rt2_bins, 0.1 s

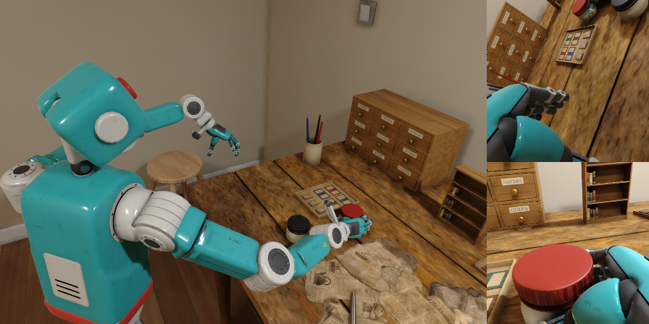R 431 -480 781, 86 13 -49, 21 -97 12, 63, tips 10 -8 81, 14 69 82, 3 70 83, -8 70 80, -18 68 68. L 443 -103 912, 0 1 -100, -38 92 1, 63, tips 10 8 81, 14 -69 82, 3 -70 83, -8 -70 81, -19 -69 68. Camera -308 -426 1403, 80 28 -54, 33 -95 -1

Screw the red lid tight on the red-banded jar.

0 120 127 134 128 128 128 0 128 128 128 128 128 128 128 128 128 128 128 128 128 128 128 128 128 128 128 128 128 0 128 128 128 128 128 128 128 128 128 128 128 128 128 128 128
